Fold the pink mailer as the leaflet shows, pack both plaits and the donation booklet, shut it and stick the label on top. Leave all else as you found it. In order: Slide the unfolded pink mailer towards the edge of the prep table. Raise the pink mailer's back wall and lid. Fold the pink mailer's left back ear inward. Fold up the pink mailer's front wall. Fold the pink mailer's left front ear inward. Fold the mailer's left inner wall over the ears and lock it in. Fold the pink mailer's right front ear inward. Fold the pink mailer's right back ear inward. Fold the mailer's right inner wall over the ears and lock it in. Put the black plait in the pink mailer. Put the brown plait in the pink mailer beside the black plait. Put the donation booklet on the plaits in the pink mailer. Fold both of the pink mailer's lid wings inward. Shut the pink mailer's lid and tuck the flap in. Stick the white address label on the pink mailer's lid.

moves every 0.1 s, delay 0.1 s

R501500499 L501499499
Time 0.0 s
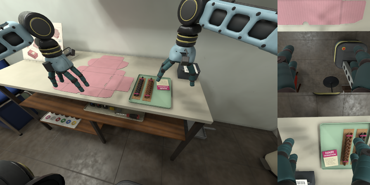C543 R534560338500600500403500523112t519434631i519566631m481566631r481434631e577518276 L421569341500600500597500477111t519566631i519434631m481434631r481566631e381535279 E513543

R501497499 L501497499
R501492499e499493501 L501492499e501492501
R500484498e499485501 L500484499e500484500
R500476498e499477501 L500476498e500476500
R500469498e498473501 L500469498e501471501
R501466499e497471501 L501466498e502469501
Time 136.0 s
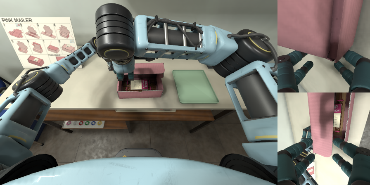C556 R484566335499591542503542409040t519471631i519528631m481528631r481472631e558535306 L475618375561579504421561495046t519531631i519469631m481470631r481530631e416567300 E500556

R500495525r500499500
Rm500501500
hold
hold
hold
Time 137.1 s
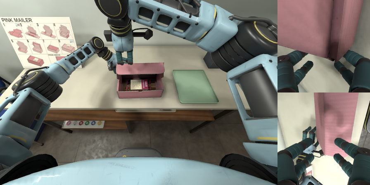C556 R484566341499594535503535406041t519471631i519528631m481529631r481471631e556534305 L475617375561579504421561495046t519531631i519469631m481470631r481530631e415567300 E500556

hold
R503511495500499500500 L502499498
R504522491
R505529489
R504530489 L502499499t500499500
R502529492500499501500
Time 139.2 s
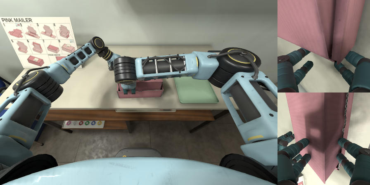C556 R485602334498588547504548412058t518463631i519537631m481537632r481462631e563551307 L476617375561579503421561495046t519531631i519469631m481470631r481530631e416567301 E500556

R501504493495500500500i500504500m500504500r500495500
R501507493496500500500t500496500i500504500m500504500r500495500 Lt500499500
R501511492i500502500
R501516491499500500500r500497500 L501499499
R501521492500500500500e498505500
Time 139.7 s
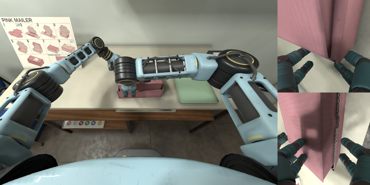C556 R485606332498590544504544410069t518456631i519542631m481542632r481455631e563553307 L475617375561579503421561495045t519531631i519469631m481470631r481530631e416567301 E500556

R501523493501500500500t500503500i500496500m500496500r500504500e498508499
R500517495t500507500i500490499m500491499r500511500e499507499
Re499506499
R501504498t500508500m500492499r500511500
Rt500506500i500495500m500494500r500511500 Lt500501500
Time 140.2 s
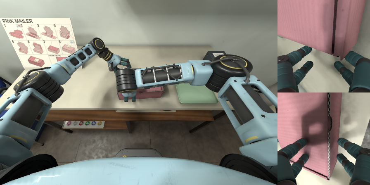C556 R485613330498589545504545411056t518461631i519533631m481534631r481461631e562556306 L475619375561579503421561495045t519531631i519469631m481470631r481530631e416567300 E500556

Ri500498500m500497500r500508499
Rt500501500i500502500m500502500r500504499 Li500500501
Rt500499500i500505500m500505500r500501500
Rt500498500i500506500m500506500r500499500
Rt500498500i500505500m500505500r500498500
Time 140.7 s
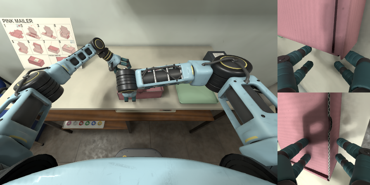C556 R485613330498590545504545411057t518462631i519535631m481535631r481463631e562556306 L475618375561579503421561495046t519531631i519469631m481470631r481530631e416567301 E500556

Rt500498500i500504500m500504500r500498500 L501499499
Ri500503500m500504500r500498500
Rt500498500i500503500
Rr500498500
hold
Rm500501500
R500487498r500498500 L495488501500496500500
R501464495i500501500 L485470507500489500500
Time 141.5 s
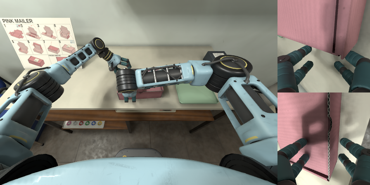C556 R485613330498590544504544410064t518459631i519540631m481540631r481461631e562556306 L476618375561579503421561495046t519531631i519469631m481470631r481530631e416567300 E500556

R509448496501500500500 L473451506501488500500t500499500
R522447500504500500500 L465441499501494501500
R539460508507501499500t500503500i500495500m500496500r500504500 L468444491503506504500t500498500i500504499m500504499r500497500
R555477516509501499500t500510499i500485499m500486499r500515499 L480457487505519509500t500492498i500513497m500513497r500488498
R565489521511501499500t500505500i500495500m500495500r500505500 L493473485507528512500t500497499i500505499m500505499r500496499
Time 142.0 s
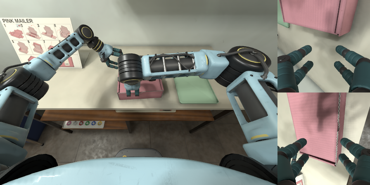C556 R493595331498587549504549413061t518461631i519538631m481538631r481461631e574548305 L465599375559580509420560492043t519530631i519470631m481471631r481529631e407559298 E500556

R570496523512501499500t500504500i500494500m500494500r500506500 L503484485509533514500t500490498i500515497m500515497r500485497
R570497523512501499500t500510499i500487498m500487498r500513498 L507491484509535515500t500499501i500501501m500501501r500498501
R570497523512501499500t500503500i500496500m500496500r500505500 L508494484509536515500t500492499i500512497m500512497r500488497e519484510
R570497523512501499500t500509499i500488498m500488498r500513498e557502457 L508496484509536515500t500501501i500498501m500498501r500502501
R570497523512502499500t500499501i500504501m500504501r500496501e553501453 L509495484509535515500t500495499i500507499m500506499r500494499
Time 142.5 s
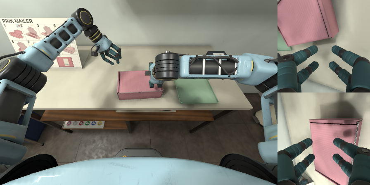C556 R524592342499577564503564423037t518472630i519525630m481525630r481475630e599548291 L465593368541591495418539542020t519520630i519484629m481485629r481516629e412552301 E500556

R570497523513502499500t500501500i500499500m500499500r500501500 L509495484509535515500t500499501i500497502m500496502r500504502
R570498523513501499500t500500501i500504501m500503501r500496501 L509495484509535515500t500496499i500505499m500505499r500495499
R569499522512501499500t500502500i500498500m500498500r500502500 L508496484510535515500t500498501i500498502m500498502r500501502
R567499520512501499500t500509498i500488497m500487497r500513497 L509496484510535515500t500497500i500506499m500505499r500495499
R564501517511502499500t500502500i500497500m500497500r500503500 L508496484509535515500t500492497i500513495m500513495r500487495
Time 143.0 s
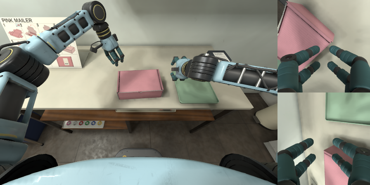C556 R550591352500566575502575434034t518474631i519524630m481524630r481475630e616549270 L468591363519598493441517579016t519518630i519485630m481485630r481515630e416548303 E500556

R561504513510503499500t500509498i500488497m500487497r500513497 L508496484509535515500t500499500i500501500m500501500r500499500
R558507510510503499500t500499501i500505502m500505502r500495502 L507497486507528512500t500493498i500509497m500509497r500490497
R557508507509503499500i500505502 L504498491505518507500t500502503i500493504m500493504r500507504
R555509506509503499500m500507502r500493502 L501499495502508503500t500498499i500504499m500504499r500496499
R555509506509504499500i500503501 L499499498t500503502i500493503m500493503r500507503
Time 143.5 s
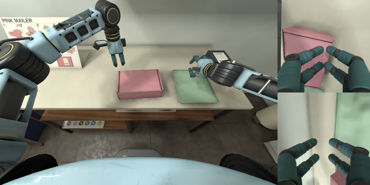C556 R575594358503555584501584445027t518478631i519521630m481521631r481479631e622551253 L470590358500600500475500597005t519513630i519491629m481491629r481509629e417546304 E500556

R554509506509504498500r500499500 Lt500502501
R555509506509504498500 Li500494502
R555509505509503499500t500502499i500497499m500497499r500503499
R555509505508503499500t500505499i500492498m500492498r500509498
R554509505508503499500t500501500i500497500m500497500r500503500
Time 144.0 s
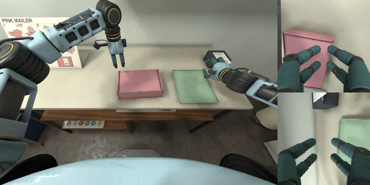C556 R598598361508544590500590456027t518478630i519521631m481521631r481479631e624551244 L470590358500600500476500597012t519515631i519486631m481486631r481514631e417546304 E500556

R554509506508503498500t500504499i500493498m500493498r500507498 L499500499
R554508506509503499500t500498501i500503501m500504501r500496501
R554509506509503499500m500504501
R554509506509504499500t500498501
R554509506508504499500m500502501r500498501
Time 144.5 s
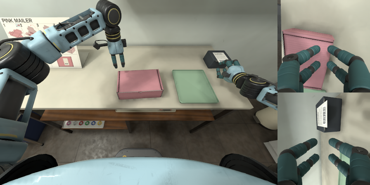C556 R621601364512532594499595468024t518479631i519519630m481520630r481480630e624551244 L470590358500600500476500597013t519515631i519485631m481485631r481514631e417546304 E500556

R544508504507503499500
R527504502
R511501500
hold
hold
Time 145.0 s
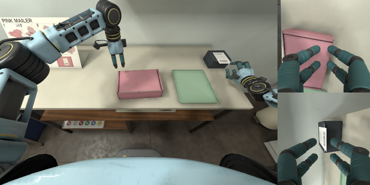C556 R635604366516525595499597474025t518479631i519520631m481521631r481479631e623553246 L470590358500600500476500597013t519515631i519485631m481485631r481514631e417546304 E500556

hold
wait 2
R498498499 L498500499
R498497500
R498497500
hold
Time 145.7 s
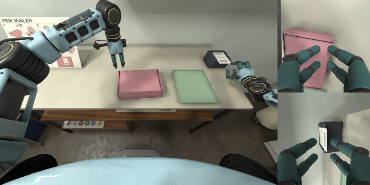C556 R635604366516525595499597474025t518479631i519520631m481521631r481479631e623553246 L470590358500600500476500597013t519515631i519485631m481485631r481514631e417546304 E500556

hold
hold
R499504508503500500500t500501500m500499500
R499510518506500500500t501500500r500501500
R499514526508500500500t500504499i500494498m500494498r500507498
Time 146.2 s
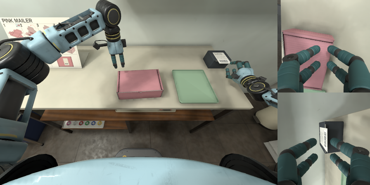C556 R635604369516523596499597477025t518479631i519520631m481520631r481479631e623554249 L470590358500600500476500597013t519515631i519485631m481485631r481514631e417546304 E500556

R499515528508500499500t500499500i500500501m500499500r500501500
R498512526507500499500t500504499i500494498m500494498r500506498
R498509524505500500500t500502501i500499501m500500501r500500501
R498505522503500500500t500503500i500495499m500496499r500505499
R499502520t500500501i500501501m500501501r500499501
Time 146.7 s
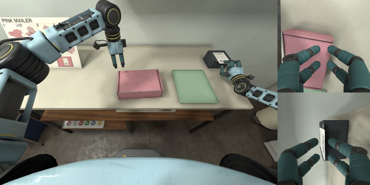C556 R635610380515514598499599486017t519483631i519516630m481516630r481484630e619560262 L470590358500600500476500597013t519515631i519485631m481485631r481514631e417546304 E500556

R500500513
hold
R499499501
Rt500506500i500496500m500496500r500504500
hold
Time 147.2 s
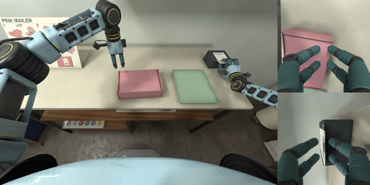C556 R635610383516514598500599486017t519483631i519517631m481517631r481484631e617561265 L470590358500600500476500597013t519515631i519485631m481485631r481514631e417546304 E500556

Rt500506500i500495500m500495500r500505500
Rt500506500i500496500m500496500r500505500
Rt500506500i500496500m500496500r500505500
Rt500506500i500496500m500495500r500505500
Rt500505499i500496500r500505500
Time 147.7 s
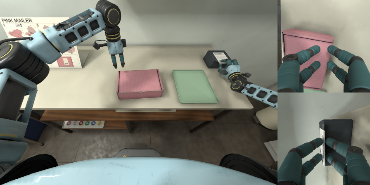C556 R635610383516514598500599486001t519493631i519510631m481510631r481491631e617561265 L470590358500600500476500597013t519515631i519485631m481485631r481514631e417546304 E500556

Ri500496500m500495500r500505500
Rt500501499i500495500m500495500
Rt500504498i500496498m500496498r500504498
Rt500508496i500489494m500490494r500511494
Rt500513494i500483491m500483491r500518490
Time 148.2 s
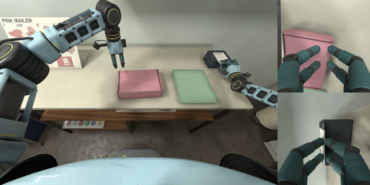C556 R635610383516514598500599486000t519495631i519507631m481507631r481494631e617561265 L470590358500600500476500597013t519515631i519485631m481485631r481514631e417546304 E500556

Ri500482490m500482490r500518489
Rt500512494m500483491r500517490
hold
hold
R499494490498500500500 L508500498
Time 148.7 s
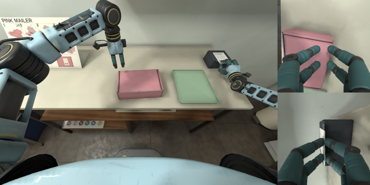C556 R635610383516514598500599486000t519496630i519507630m481506630r481495630e617561265 L470590358500600500476500597013t519515631i519485631m481485631r481514631e417546303 E500556

R500489482495500500500 L516500498
R500480474490500500500 L515499497
R500471471488500500500 L509498496
R497469477487500500500
R495470484487499500500
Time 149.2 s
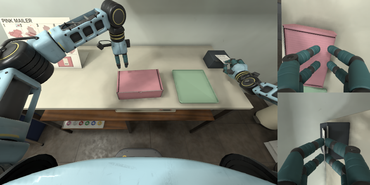C556 R636603375517526595500597474000t519496630i519507630m481506630r481495630e622554254 L474590358500600500476500597013t519515631i519485631m481485631r481514631e420546305 E500556

R493472488488499500500
R492473489489499500500
R478474486488498501500
R459475483487498501500
R440478482487497501500
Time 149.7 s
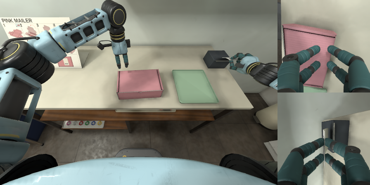C556 R628591369516543589499590457000t519496630i519507630m481506630r481495630e623550246 L474590358500600500476500597013t519515631i519485631m481485631r481514631e420546305 E500556

R430481482489497500500
R426484482490498500500
R426485483491498500500
R426486483492499500500
R426486484492499499500e496488525 Le501500499
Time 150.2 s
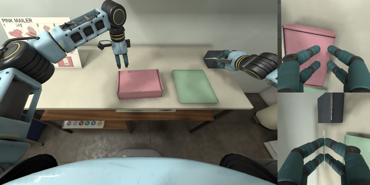C556 R601586363514554583500584446000t519496630i519507630m481506630r481495630e623549246 L474590358500600500476500597013t519515631i519485631m481485631r481514631e420546305 E500556

R425486484492499499500e493483532
R425485484493499500500e491477537
R426488483494499500500e487478542
R426491483496499500500e483477545
R426496482499499500500e478478548
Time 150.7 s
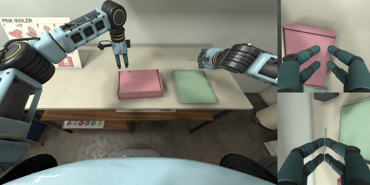C556 R568581355513562578502578438000t519496630i519507630m481506630r481495630e620542261 L475590358500600500476500597013t519515631i519485631m481485631r481514631e420546305 E500556

R425500483502499500500
R425503483504498500500
R425505482505498500500
R425506482506498501500
R425505482506499501500e443490555
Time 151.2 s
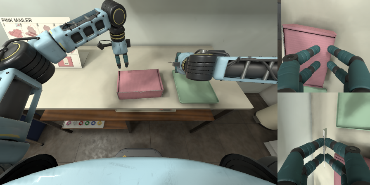C556 R540582349512557581503581442000t519496630i519507630m481506630r481495630e605534283 L475590358500600500476500597013t519515631i519485631m481485631r481514631e420546305 E500556

R425506482505499501500e435490551
R425505482505498501500e428490544
R425506482506498501500
R427506482506498500500
R445504485
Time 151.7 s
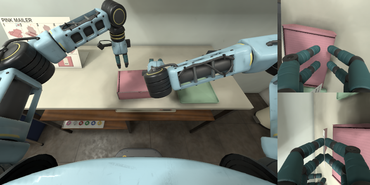C556 R510584342511551586503586449000t519496630i519507630m481506630r481495630e576532302 L475590358500600500476500597013t519515631i519485631m481485631r481514631e421546304 E500556

R468502490
R488501495501499501500
hold
hold
hold
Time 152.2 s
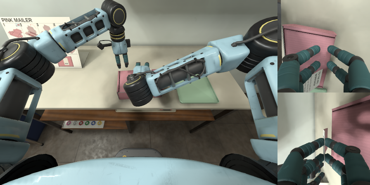C556 R501585340510549587503587451000t519496630i519507630m481506630r481495630e567533304 L475590358500600500476500597013t519515631i519485631m481485631r481514631e420546304 E500556

hold
Rt500511495m500482490r500516491
R501500499
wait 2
R501500499
hold
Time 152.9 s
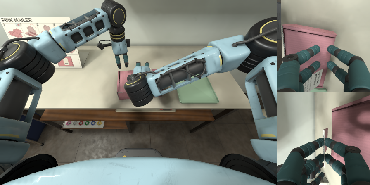C556 R502585340509549587503587451000t519496631i519507630m481506630r481495630e568533304 L475590358500600500476500597013t519515631i519485631m481485631r481514631e421546304 E500556

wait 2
R500510500
R500521500 L504500499
R500527498 L522507500
R500526496 L542514500e538502508
R501523493499499500500 L556519500
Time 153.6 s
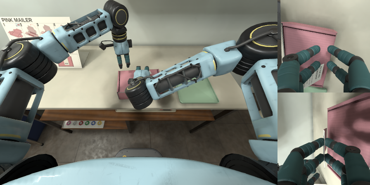C556 R502594340510549587503587451000t519496631i519507630m481506630r481495630e566537305 L483593358500600499476501597013t519515631i519485631m481485631r481514631e426547306 E500556

R502521491497499500500 L559521499
R501518490495500500500 L550523497
R501517491493500499500 L538524495
R500516493491500499500 L524522495
R499515494490500499500 L513521495
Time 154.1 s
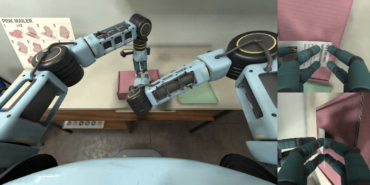C556 R502601337509555583504583445000t519496631i519507630m481506630r481495630e565541306 L499602357500600499476501597013t519515631i519485631m481485631r481514631e442551306 E500556

R499510496492500500500 L506517495
L502514496
L500509497
hold
hold
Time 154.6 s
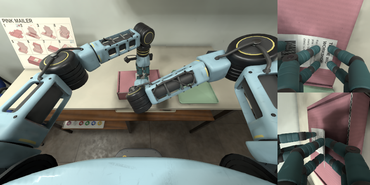C556 R502604336510561579504579439000t519496631i519507630m481506630r481495630e566542306 L501607357500600500476500597012t519515631i519486631m481485631r481514631e443553306 E500556

R500500499
hold
Lr500501500
R500499499t500505498i500491496m500491496r500508496 Li500498501
Rt501500500i500501500m500500501r500499500 L500504499
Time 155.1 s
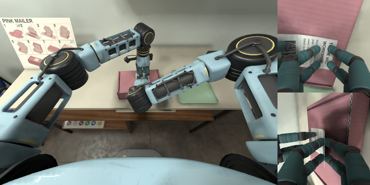C556 R502604336509561579504579439000t519496631i519507630m481506630r481495630e566542306 L501607357500600500476500597012t519515631i519486631m481485631r481515631e443553306 E500556

R500498498t500498500i500502500m500502500r500498500
Rt500496500i500504500m500504500r500496500 Lt499500501
R500498498t500488500i500510500m500511499r500490500
Rt500482500i500520500m500518500r500482500
R500497498i500521499m500514500r500486500 Lt500501501i500498501
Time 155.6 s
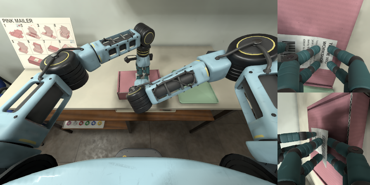C556 R502604336509561579504579439016t519485631i519517631m481516631r481485631e566542306 L501607357500600500476500597012t518514631i519485631m481485631r481514631e443553306 E500556

Ri500518498m500508500r500491500 Li500498501
R501497497i500513498 Lt500503501r500502501
Lt500504501
R501498491i500506499 Lt500505501
R502497482i500505500 Lr500503501
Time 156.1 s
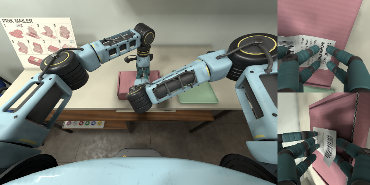C556 R502603335509560579504579439039t519476631i519531630m481524631r481476631e566542306 L501607356500600500476500597013t518513631i519483632m481485631r481514631e443553306 E500556

R502494472498500499500i500503500 L499503499t500509501i500497500m500497500r500505501
R503489464496500499500 L499503498t500509501r500506501
R510479466492500500500i500498501 L499503497t500510501i500494500m500494500r500510501
R524468476486499500500i500492501 L499503496501500500500t501509501i500494500r500510501
R541464491482498502500 L499503496t501510501i500491500m500494500r500512501
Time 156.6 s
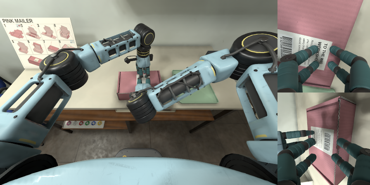C556 R505597324509566574505574433039t519476631i519531630m481524631r481476631e570539305 L501607356500600500476500597024t518521631i519480631m481481631r481519631e443553307 E500556

R554466505481497503500 L499503496t501509501r500511501
R562470514482496504500i500497500 L499503496t500511500i500491499m500495500r500513500
R566472519483496504500 L499503496
R567473520484496505500 L498503496500499500500t500511500i500496500m500494500r500512500
R567473520484496505500 L498503496i500500501m500493500r500510500
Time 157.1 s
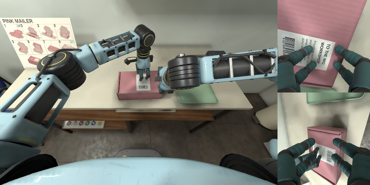C556 R530585328501584555505555416033t519476631i519525631m481524631r481476631e604536286 L501607354500600502476498597045t519531631i519470631m481476631r481530630e440554307 E500556

R554477517487496504500 L498503496t500508500i500499500m500490500r500510500
R533485510 L498503495500500500500i500499500m500490500
R514493504496499501500 L498503495t500506500i500495500m500489500r500507500
L498503495t500504500i500493500m500491500r500504500
L498503495t500505500i500489501m500489500r500505500
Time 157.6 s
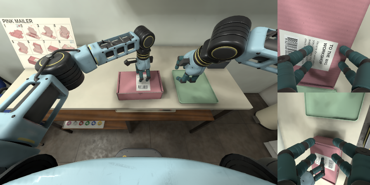C556 R544580332496590544506544411033t519476631i519525631m481524631r481476631e613538274 L501608353500600502475498597053t519539631i519470630m481464630r481541630e439554307 E500556

L499503495500500500500t500503500i500489501r500503500
L499502495t500505500i500486501m500491500r500504500e497497500
L499503494501500500500t500503501i500486501m500499501r500502501e496499500
L499503494t500504500i500483500r500502500e496500500
L499503494t500502500i500484500r500498500
